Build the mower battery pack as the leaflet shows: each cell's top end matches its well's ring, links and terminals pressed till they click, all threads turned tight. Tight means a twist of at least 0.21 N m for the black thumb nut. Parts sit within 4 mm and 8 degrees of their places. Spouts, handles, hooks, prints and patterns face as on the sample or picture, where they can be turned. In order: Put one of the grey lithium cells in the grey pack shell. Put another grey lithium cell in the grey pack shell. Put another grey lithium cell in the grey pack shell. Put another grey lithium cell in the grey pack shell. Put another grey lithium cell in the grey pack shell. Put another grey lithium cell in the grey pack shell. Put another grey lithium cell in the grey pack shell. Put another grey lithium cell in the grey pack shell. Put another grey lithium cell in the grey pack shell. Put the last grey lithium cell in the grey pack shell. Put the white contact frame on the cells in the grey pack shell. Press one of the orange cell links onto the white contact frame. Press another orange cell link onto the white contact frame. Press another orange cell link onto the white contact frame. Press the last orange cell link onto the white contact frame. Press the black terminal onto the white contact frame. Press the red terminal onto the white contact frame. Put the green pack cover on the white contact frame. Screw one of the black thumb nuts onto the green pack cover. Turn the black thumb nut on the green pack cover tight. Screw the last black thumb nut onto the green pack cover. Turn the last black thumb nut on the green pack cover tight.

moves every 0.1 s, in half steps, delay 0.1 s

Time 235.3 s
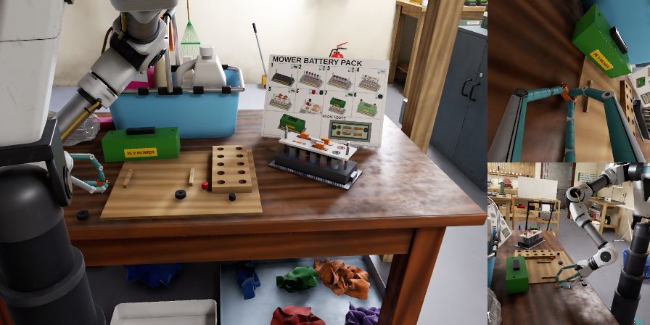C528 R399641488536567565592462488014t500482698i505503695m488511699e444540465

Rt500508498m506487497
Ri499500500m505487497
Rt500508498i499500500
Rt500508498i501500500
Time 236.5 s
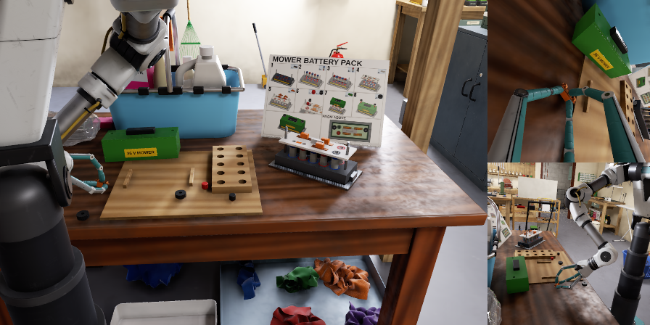C528 R399641488536567565592462489015t500481699i505503696m485510699e444540465

R526450506493514512500i499499500m508488496e546460532
R547456511487526522500
R564466517477540535500
R578478521472550544500
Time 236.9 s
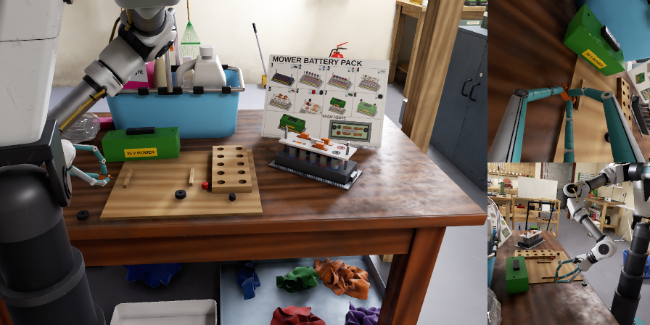C528 R402634489536571561593467484015t500481699i505503696m485510699e450534469

R588484524469556549500t500507498i501501500m507489496
R594488525469558549500m506490497
R598490527469558549500m506491497
R599490526468558551500m507490496
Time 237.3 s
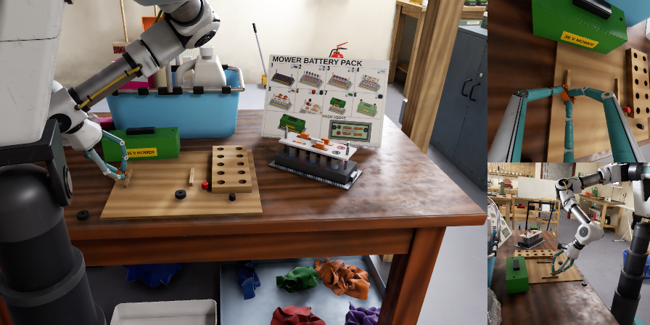C528 R415633491530588538591486461016t500481699i505503696m485509699e475529473

R601492525468558551500t500509497i498498499m509488495
R600492524468558551500t500510497i497498499m510487495
R598496523468558551500t500511497i496497498m511487495
R590500521470554547500t500512497i495497499m512486495
